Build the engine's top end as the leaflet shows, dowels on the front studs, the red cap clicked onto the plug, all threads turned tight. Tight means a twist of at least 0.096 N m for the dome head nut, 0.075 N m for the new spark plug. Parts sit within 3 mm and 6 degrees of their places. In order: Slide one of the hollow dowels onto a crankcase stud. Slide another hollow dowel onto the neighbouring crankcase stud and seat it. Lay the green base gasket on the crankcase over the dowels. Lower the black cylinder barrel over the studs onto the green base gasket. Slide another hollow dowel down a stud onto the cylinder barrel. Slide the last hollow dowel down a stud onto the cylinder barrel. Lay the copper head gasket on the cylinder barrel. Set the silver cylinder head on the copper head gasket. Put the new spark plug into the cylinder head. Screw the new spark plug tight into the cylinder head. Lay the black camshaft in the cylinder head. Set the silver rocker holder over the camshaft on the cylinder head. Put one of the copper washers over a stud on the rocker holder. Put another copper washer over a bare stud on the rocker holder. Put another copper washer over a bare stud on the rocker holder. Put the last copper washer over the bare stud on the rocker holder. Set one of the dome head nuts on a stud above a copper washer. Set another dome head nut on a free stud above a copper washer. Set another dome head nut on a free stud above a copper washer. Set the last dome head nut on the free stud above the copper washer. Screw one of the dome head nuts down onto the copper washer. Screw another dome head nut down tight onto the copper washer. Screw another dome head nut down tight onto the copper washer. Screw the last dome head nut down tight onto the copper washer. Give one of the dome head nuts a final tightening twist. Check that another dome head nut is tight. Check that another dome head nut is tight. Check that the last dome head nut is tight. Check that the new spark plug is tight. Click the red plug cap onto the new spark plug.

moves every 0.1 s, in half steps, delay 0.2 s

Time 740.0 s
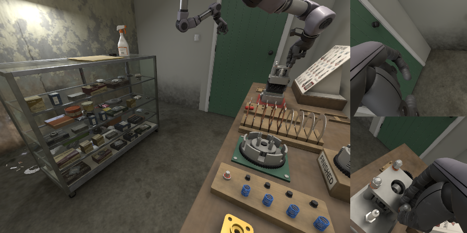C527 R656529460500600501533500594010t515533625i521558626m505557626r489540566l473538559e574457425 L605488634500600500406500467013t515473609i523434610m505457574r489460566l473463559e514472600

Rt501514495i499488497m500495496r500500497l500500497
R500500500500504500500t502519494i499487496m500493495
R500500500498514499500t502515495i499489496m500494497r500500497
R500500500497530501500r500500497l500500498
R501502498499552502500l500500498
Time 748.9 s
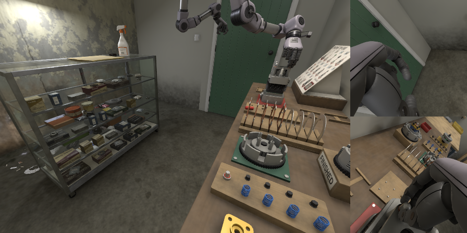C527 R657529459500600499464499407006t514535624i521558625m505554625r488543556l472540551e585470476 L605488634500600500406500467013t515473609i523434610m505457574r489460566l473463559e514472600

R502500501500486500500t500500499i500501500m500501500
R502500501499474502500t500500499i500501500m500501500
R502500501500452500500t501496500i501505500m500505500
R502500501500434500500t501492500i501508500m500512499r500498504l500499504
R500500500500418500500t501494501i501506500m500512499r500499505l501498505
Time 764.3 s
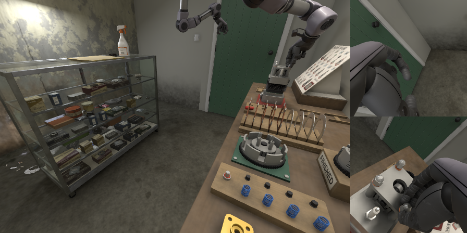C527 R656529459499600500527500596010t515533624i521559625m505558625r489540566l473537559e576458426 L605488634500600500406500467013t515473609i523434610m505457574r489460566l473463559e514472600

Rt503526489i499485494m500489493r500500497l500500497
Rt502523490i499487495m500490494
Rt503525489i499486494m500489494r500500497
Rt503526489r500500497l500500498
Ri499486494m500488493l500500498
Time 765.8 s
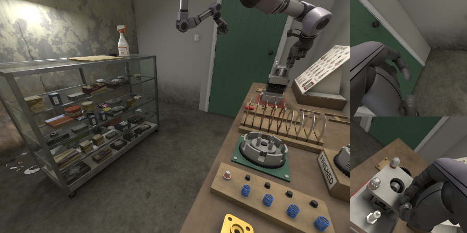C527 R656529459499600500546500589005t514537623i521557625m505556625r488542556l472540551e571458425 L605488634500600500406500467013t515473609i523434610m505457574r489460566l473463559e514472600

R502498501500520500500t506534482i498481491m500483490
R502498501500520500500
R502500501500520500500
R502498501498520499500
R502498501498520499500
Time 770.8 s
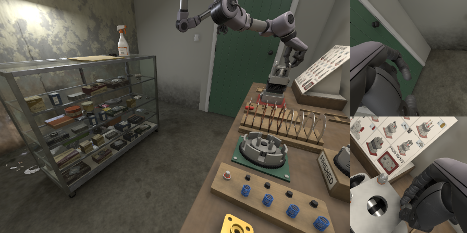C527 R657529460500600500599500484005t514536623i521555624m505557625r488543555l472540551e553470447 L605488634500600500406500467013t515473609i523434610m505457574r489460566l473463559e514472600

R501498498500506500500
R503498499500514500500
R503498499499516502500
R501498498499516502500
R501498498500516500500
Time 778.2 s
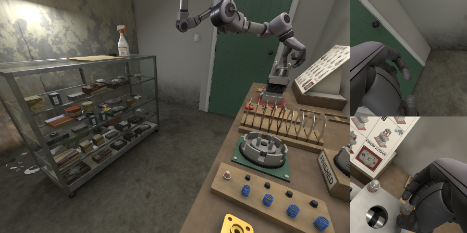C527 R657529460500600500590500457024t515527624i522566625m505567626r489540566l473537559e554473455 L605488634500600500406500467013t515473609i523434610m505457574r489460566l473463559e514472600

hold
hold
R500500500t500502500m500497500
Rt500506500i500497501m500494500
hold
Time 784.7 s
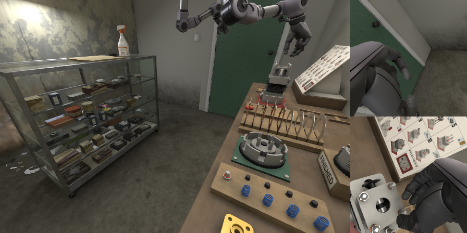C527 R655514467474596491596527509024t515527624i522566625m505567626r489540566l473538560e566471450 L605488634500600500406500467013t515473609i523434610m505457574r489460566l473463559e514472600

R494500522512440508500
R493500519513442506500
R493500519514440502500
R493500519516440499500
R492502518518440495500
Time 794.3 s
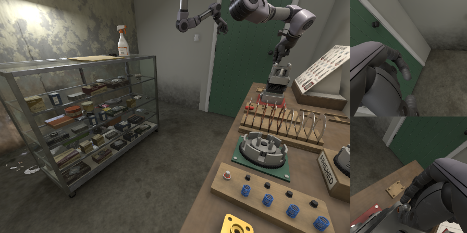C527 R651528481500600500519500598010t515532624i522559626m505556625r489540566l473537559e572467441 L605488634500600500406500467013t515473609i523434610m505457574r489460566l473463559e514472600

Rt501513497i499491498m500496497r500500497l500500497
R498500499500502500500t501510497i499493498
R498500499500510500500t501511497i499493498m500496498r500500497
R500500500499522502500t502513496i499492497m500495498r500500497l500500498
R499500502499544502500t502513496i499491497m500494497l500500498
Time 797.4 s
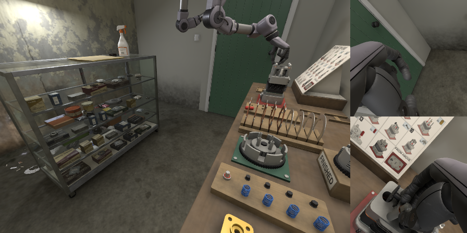C527 R651528482500600500594500465015t514531624i522562626m505560625r488543557l472540551e548474476 L605488634500600500406500467013t515473609i523434610m505457574r489460566l473463559e514472600

R498500499502404501500m500499500r500499504l500500504
R499498497502402501500r500498504
R499500497502404501500
R501498498502404501500
R501498498502406501500
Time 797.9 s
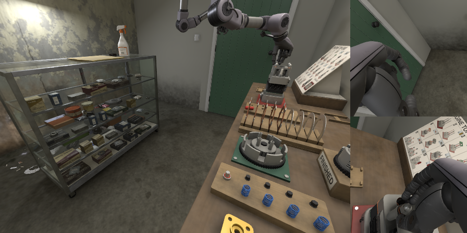C527 R651529482500600499586500550025t515527624i522567626m505567625r489541564l473538559e552472452 L605488634500600500406500467013t515473609i523434610m505457574r489460566l473463559e514472600

R501498498501412503500
R501498498501426503500
R500500500502456501500
hold
hold
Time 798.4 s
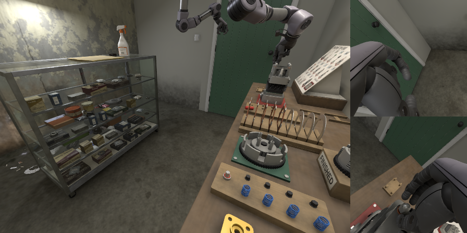C527 R651528481501600500518500598025t515527624i522567626m505567625r489540566l473538559e572467441 L606488634500600500406500467013t515473609i523434610m505457574r489460566l473463559e514472599

R498500499499500502500
hold
R500500500
R500500500500496500500
R500500500500472500500
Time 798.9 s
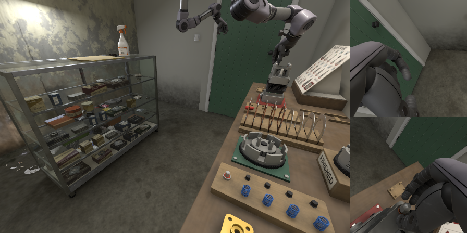C527 R651528481500600500515500599025t515527624i522567626m505567625r489540566l473538559e572467442 L605488634500600500406500467013t515473609i523434610m505457574r489460566l473463559e514472600

R500500500500450500500
R504498502500462500500
hold
R499500497499498502500
hold
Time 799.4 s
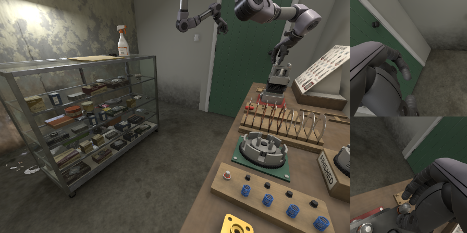C527 R651528482500600500490500599025t515527624i522567626m505567625r489540566l473538559e579467445 L606488634500600500406500467013t515473609i523434610m505457574r489460566l473463559e514472599

hold
Rt500501500i500497500m500499500
Rt500505500i499494500m500495500
Ri499494499
Rt500504500i499493499m500495500
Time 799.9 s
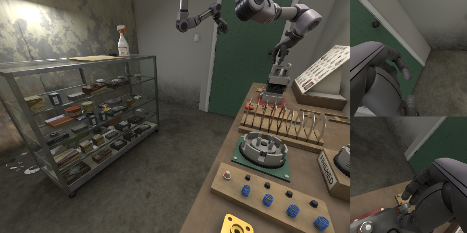C527 R651528481500600500489500599023t515527624i522565626m505566625r489540566l473538559e579467445 L605488634500600500406500467013t515473609i523434610m505457574r489460566l473463559e514472600

Rt500504500i499494500m500495500
Rt500504500i500498500m500495500
Rt500504500i500501500m500495500
Rt500499500m500495500
Rt500504499i500496499m500499499
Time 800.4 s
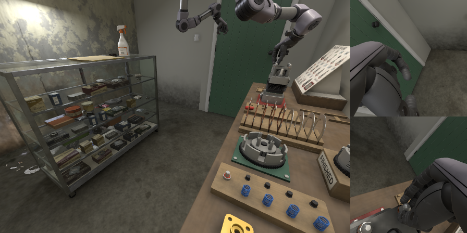C527 R651528481500600500489500599010t515533625i521559626m505558625r489540566l473538559e579467445 L605488634500600500406500467013t515473609i523434610m505457574r489460566l473463559e514472600

Rt501511497i499492498m500496498r500501498l500500498
R500502500500502500500t501513496i499492498m500496497r500500497
R500502500500510500500t502514495i499492497m500494497r500500497l500500497
R500500500500522500500t502514495i499491497r500500497
R499500502500544500500r500500497l500500498
R499502502500566500500t502514495r500500497l500500498
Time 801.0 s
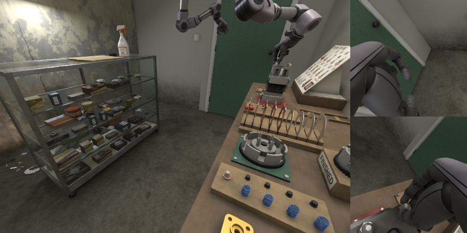C527 R651528481500600500495500600007t515535624i521558625m505555624r489540563l473538557e577467444 L605488634500600500406500467013t515473609i523434610m505457574r489460566l473463559e514472600

R499502502500590500500t502516495i499490497r500501497l500500498
R499502502498608499500t502518493i499489496m500494497r500501497l500501498
R499502502499614497500t503520493i499488496l500501498
R501500503499618497500i499488495m500493497r500501498l500501498
R501500503499618497500l500501498
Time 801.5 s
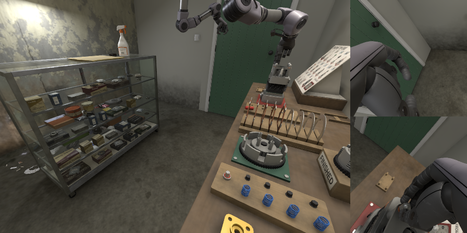C527 R651528481499600499557501582006t514536624i521558626m505555624r488541558l473538554e562469443 L605488634500600500406500467013t515473609i523434610m505457574r489460566l473463559e514472600

R501500503498618499500m500494497r500501499
R501500503498618499500
R503500503498612499500
R503500503498600499500
R503500503496582498500
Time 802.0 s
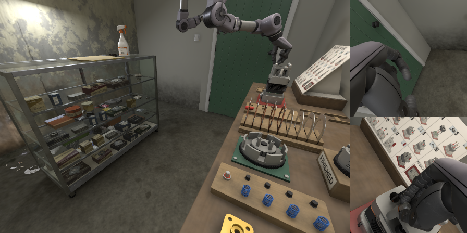C527 R651528481499600501599501487006t514536624i521558625m505554624r488542556l472540551e548474469 L605488634500600500406500467013t515473609i523434610m505457574r489460566l473463559e514472599

R503500503498546499500t505520492r500501499l500501499
R504500502500516500500
hold
hold
Rt505516495i499491497m500496498
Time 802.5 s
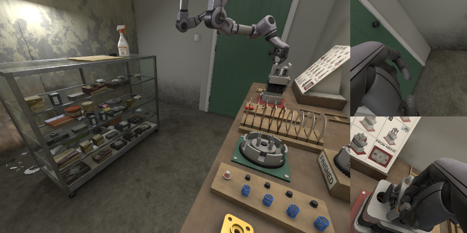C527 R651528481500600500575500434006t513536624i521558625m505555624r488543555l472540550e552474482 L605488634500600500406500467013t515473609i523434610m505457574r489460566l473463559e514472599

R503500503499498502500t502505498i500497499m500499499
R503500503499496502500t500499500i500501500m500501500
R504500502500494500500
R502500501500484500500i500501500m500501500
R499500502500472500500t501500500i500501500m500501500
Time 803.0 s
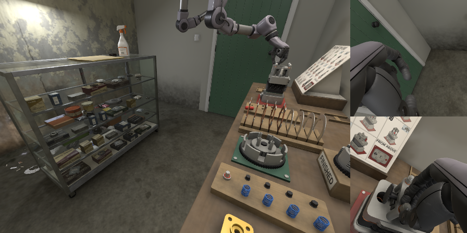C527 R651528481500600500577500436009t513533624i521559625m505556624r488543555l472540550e552474482 L605488634500600500406500467013t515473609i523434610m505457574r489460566l473463559e514472600

R499500502500454500500t500498500i500503500m500503500
R500500500500436500500t501494500i501506500m500509500r500499503l500499503
R500500500500420500500t501494500i501506500m500510500r500497506l501498505
R500500500500410500500t501496500m500508501r500498507l501498506
R498500499502408501500t501499500m500502501r500498506l500498505
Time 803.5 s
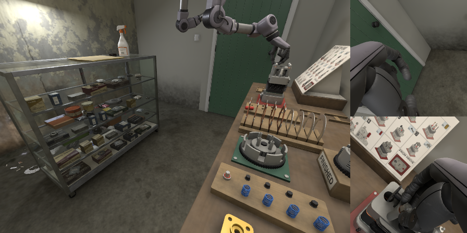C527 R651528482500600500596500473018t513530624i522563625m505562624r488542557l472540552e548474475 L605488634500600500406500467013t515473609i523434610m505457574r489460566l473463559e514472600

R498500499502406501500r500500505l500499504
R499500497502406501500r500500503
R499500497502406501500r500500502
R501498498502406501500
R501498498502408501500
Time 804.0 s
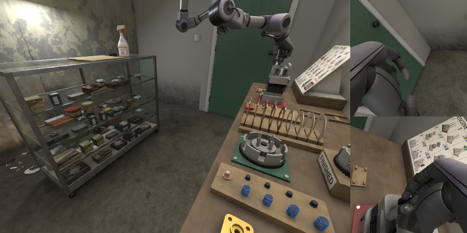C527 R651529481500600499577500563024t515527624i522566625m505567625r489540565l473537559e555471448 L605488634500600500406500467013t515473609i523434610m505457574r489460566l473463559e514472600

R498500499501412503500
R498498499501428503500
R500498500502456501500
R501500498501484503500
hold
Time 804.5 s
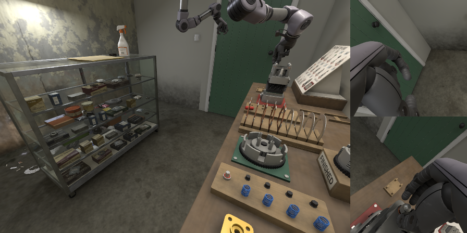C527 R651528482501600500522500598024t515527624i522566625m505567625r489540566l473537559e569467441 L605488634500600500406500467013t515473609i523434610m505457574r489460566l473463559e514472599

hold
R500500500500470500500
R501500498500444500500
R504498500500458500500
hold
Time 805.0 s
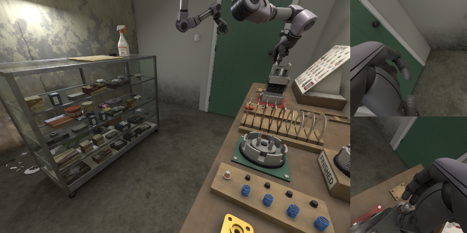C527 R651528481500600500504500600024t515527624i522566625m505567625r489540566l473537559e574467442 L605488634500600500406500467013t515473609i523434610m505457574r489460566l473463559e514472600

hold
hold
R500500500t500501500i500498500m500498500
Rt500505500i500495500m500495500
Rm500495500
Rt500504500i500495500m500495500
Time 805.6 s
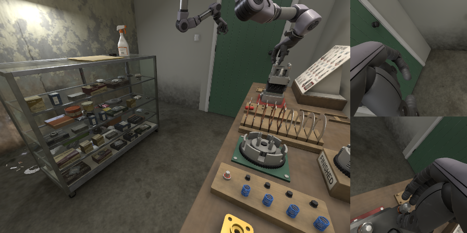C527 R651528481500600500492500600022t515528624i522565625m505565625r489540566l473537559e578467444 L605488634500600500406500467013t515473609i523434610m505457574r489460566l473463559e514472600

Rt500504500i500495500m500495500
Rt500504500i500495500m500495500
Rt500504500m500495500
Rt500499500i500500499m500495500
Rt501505499i500496499m500498499
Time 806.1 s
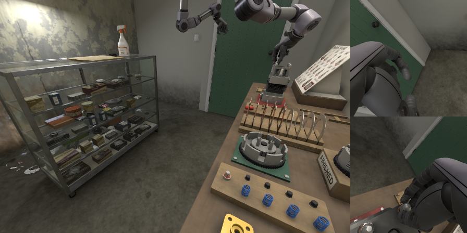C527 R651528481500600500492500600009t515534625i521559626m505557626r489540566l473537559e578467444 L605488634500600500406500467013t515473609i523434610m505457574r489460566l473463559e514472600

Rt502514495i499492497m500495496r500500498l500500498
Rt502517494i499490497m500495496r500500497
R500500500500508500500t501515495l500500497
R500500500500522500500m500494498r500500497
R500500500500544500500i499490497r500500497l500500498
R499500502500566500500t503515495l500500498
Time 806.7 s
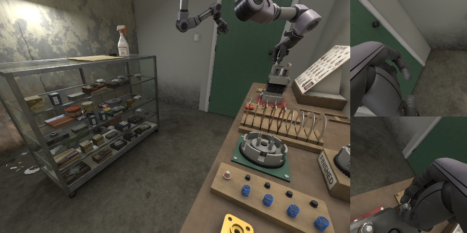C527 R651528481500600500496500600006t514535624i521558626m505556624r489540563l473538556e576467443 L605488634500600500406500467013t515473609i523434610m505457574r489460566l473463559e514472600

R499500502500590500500m500495498r500500497l500500498
R499502502500606500500l500501498
R499502502499614497500t503518494i499489496m500494497r500501497l500501498
R501500503499614497500t503520492i499488495m500493496l500501498
R501500503498616499500t503521492i499487495r500501498
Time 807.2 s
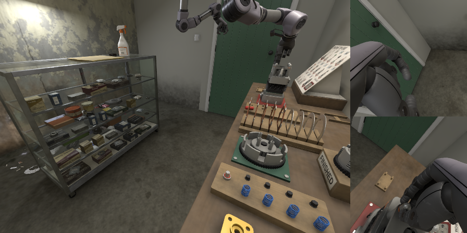C527 R651529481499600500567501574006t514535624i521558626m505555625r489540559l473538553e557470446 L605488634500600500406500467013t515473609i523434610m505457574r489460566l473463559e514472600

R501500503498618499500r500501499l500501499
R501500503498614499500r500501499
R501500503498612499500
R503500503498598499500
R504500502497580501500
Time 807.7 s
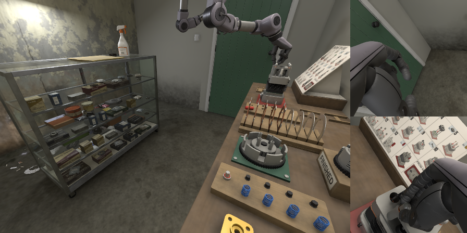C527 R651529481499600501597501477006t513536624i521558626m505555624r488542556l472539551e548474474 L605488634500600500406500467013t515473609i523434610m505457574r489460566l473463559e514472599

R504498502497546501500
hold
Rt506521492m500493497r500501500l500501499
hold
R502500501500500500500t505516495i499491497m500495498
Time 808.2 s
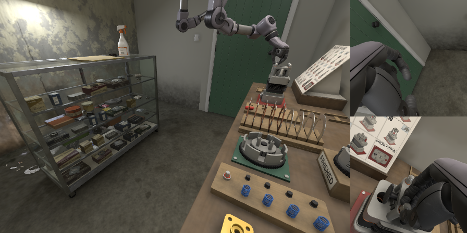C527 R651529481500600500576500435006t513535624i521557625m505555624r488542556l472539551e552474482 L605488634500600500406500467013t515473609i523434610m505457574r489460566l473463559e514472599

Rt501506498i500497499m500498499l500500501
Rt499500500i500501500m500501500r500499500l500499501
R502500501499496502500t499500500
R501500503499494502500t500500499i500501500m500501500
R501500503500486500500t500500499i500501500m500501500
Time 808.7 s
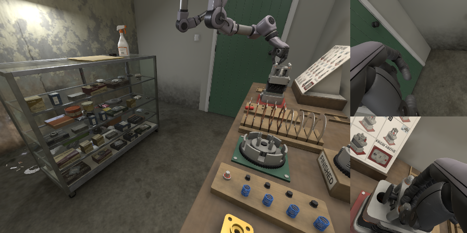C527 R651528481500600500576500435008t513534624i521558626m505555625r488543556l472540551e552474482 L605488634500600500406500467013t515473609i523434610m505457574r489460566l473463559e514472600

R499500502500474500500t500498500i500503500m500503500
R500500500500454500500t501494500i501507500m500508500r500499503l500499502
R500500500502434501500t502493501m500511500r500499505l500499504
R498500499502418501500t502496500r500499505l500499505
R498500499500410500500m500503500r500499506l500499505
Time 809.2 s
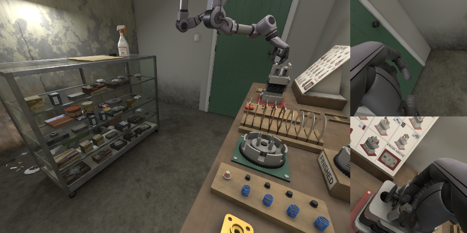C527 R652528482500600500588500452015t513531624i522562626m505560625r488542557l472539552e550474478 L605488634500600500406500467013t515473609i523434610m505457574r489460566l473463559e514472600

R499500497500406500500m500499500r500499505l500499504
R499500497502406501500
R499500497502404501500
R498500499502404501500r500500501
R500498500502406501500
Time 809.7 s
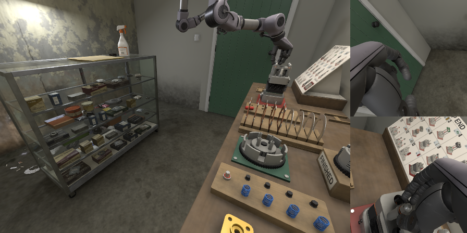C527 R651529482500600499595501532024t515527624i522566626m505567625r489540565l473537559e550473458 L605488634500600500406500467013t515473609i523434610m505457574r489460566l473463559e514472600

R501498498502406501500
R499500497502414501500
R499498497502424501500
R500498500501454503500
R500500500501484503500
